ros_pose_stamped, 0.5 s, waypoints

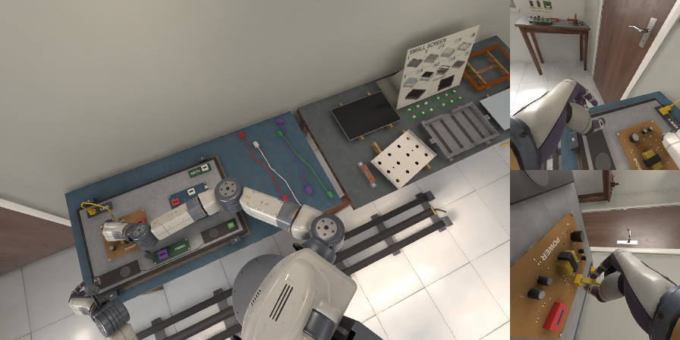R 713 146 81, 66 -29 -69, 49 86 11, 3, tips 16 33 124, 16 58 125, 6 45 63, -10 43 56, -22 42 51. L 609 338 142, 59 -35 -73, -52 -86 -1, 17, tips 16 -25 125, 15 -69 125, 6 -44 74, -10 -40 66, -22 -39 60. Base. Camera 203 11 1166, 18 -32 -93, -81 -59 4
right_pose: {position: {x: 0.7126, y: 0.1465, z: 0.0812}, orientation: {x: 0.255, y: 0.883, z: -0.053, w: 0.391}}
right_gripper: {position: 0.0031}
right_thumb: {thumb_x: 0.0164, thumb_y: 0.0332, thumb_z: 0.1244}
right_index: {index_x: 0.0158, index_y: 0.0577, index_z: 0.1254}
right_middle: {middle_x: 0.0065, middle_y: 0.0450, middle_z: 0.0625}
right_ring: {ring_x: -0.0105, ring_y: 0.0433, ring_z: 0.0559}
right_little: {little_x: -0.0221, little_y: 0.0422, little_z: 0.0512}
left_pose: {position: {x: 0.6087, y: 0.3376, z: 0.1421}, orientation: {x: 0.896, y: -0.252, z: 0.353, w: 0.095}}
left_gripper: {position: 0.0168}
left_thumb: {thumb_x: 0.0155, thumb_y: -0.0245, thumb_z: 0.1247}
left_index: {index_x: 0.0153, index_y: -0.0690, index_z: 0.1254}
left_middle: {middle_x: 0.0058, middle_y: -0.0436, middle_z: 0.0741}
left_ring: {ring_x: -0.0099, ring_y: -0.0403, ring_z: 0.0659}
left_little: {little_x: -0.0215, little_y: -0.0393, little_z: 0.0598}
base: {forward: 0.0000, left: 0.0000, turn_left: 0.000}

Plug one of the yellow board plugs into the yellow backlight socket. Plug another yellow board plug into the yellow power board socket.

right_pose: {position: {x: 0.7129, y: 0.1461, z: 0.0738}, orientation: {x: 0.255, y: 0.883, z: -0.052, w: 0.391}}
right_gripper: {position: 0.0000}
right_thumb: {thumb_x: 0.0164, thumb_y: 0.0402, thumb_z: 0.1234}
right_index: {index_x: 0.0172, index_y: 0.0506, index_z: 0.1225}
right_middle: {middle_x: 0.0065, middle_y: 0.0439, middle_z: 0.0651}
right_ring: {ring_x: -0.0103, ring_y: 0.0421, ring_z: 0.0580}
right_little: {little_x: -0.0211, little_y: 0.0411, little_z: 0.0521}
left_pose: {position: {x: 0.6088, y: 0.3376, z: 0.1421}, orientation: {x: 0.896, y: -0.252, z: 0.354, w: 0.095}}
left_gripper: {position: 0.0162}
left_thumb: {thumb_x: 0.0154, thumb_y: -0.0246, thumb_z: 0.1247}
left_index: {index_x: 0.0156, index_y: -0.0689, index_z: 0.1253}
left_middle: {middle_x: 0.0057, middle_y: -0.0438, middle_z: 0.0744}
left_ring: {ring_x: -0.0099, ring_y: -0.0410, ring_z: 0.0654}
left_little: {little_x: -0.0213, little_y: -0.0393, little_z: 0.0599}
base: {forward: -0.0001, left: -0.0002, turn_left: 0.000}
